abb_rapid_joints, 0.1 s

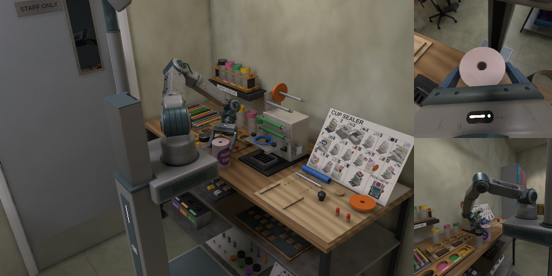R joints -62 72 -50 102 35 83 140, 363 129 864, -66 -39 -64, -50 86 0, 102. Torso joints 590. Base. Camera -618 -1255 1785, 49 75 -46, 82 -57 -7
MoveAbsJ [-62.1,72.3,-50.1,102.4,35.3,82.5,139.6], vmax, fine, tool0;
g_MoveTo 101.6;
Set_torso [589.7];
Set_base [0.0,0.0,0.0];

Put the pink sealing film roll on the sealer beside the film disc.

MoveAbsJ [-61.4,74.1,-48.8,101.4,36.6,81.3,139.9], vmax, fine, tool0;
